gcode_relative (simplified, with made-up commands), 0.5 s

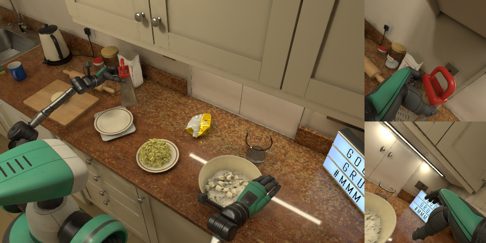R 479 -530 243, 63 -11 -77, 76 -14 64, 89, tips 15 -5 125, 21 99 126, 4 99 125, -12 100 122, -28 100 105. L 712 297 237, 70 -63 -35, -67 -74 1, 75, tips 15 -1 125, 21 -94 128, 3 -89 125, -12 -91 122, -27 -92 108. Camera -68 -662 1082, 56 44 -70, 58 -81 -4

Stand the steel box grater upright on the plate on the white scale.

T1 G91 G1 X0.0 Y0.1 Z0.0
T2 G91 G1 X-93.3 Y-1.3 Z-17.8 A-0.2 B0.0 C-13.9 S60.7
